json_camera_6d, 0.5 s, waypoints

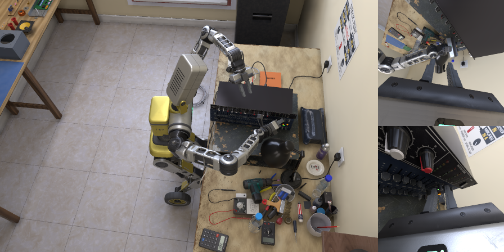R 518 -24 1849, 73 -37 57, 44 -39 -81, 19. L 303 -175 1701, 35 87 36, 88 -44 20, 29. Base. Camera 2587, -6 -52 -85
{"right": {"position": [0.518, -0.024, 1.849], "rotation": [-0.526, -0.841, 0.123, 0.436, -0.391, -0.811], "gripper": 0.019}, "left": {"position": [0.303, -0.175, 1.701], "rotation": [-0.331, -0.240, 0.912, 0.876, -0.438, 0.202], "gripper": 0.029}, "base": [0.000, 0.000, 0.000]}

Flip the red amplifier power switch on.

{"right": {"position": [0.510, -0.019, 1.848], "rotation": [-0.525, -0.843, 0.119, 0.437, -0.387, -0.812], "gripper": 0.021}, "left": {"position": [0.303, -0.175, 1.701], "rotation": [-0.330, -0.242, 0.912, 0.877, -0.436, 0.201], "gripper": 0.029}, "base": [0.000, 0.000, 0.000]}
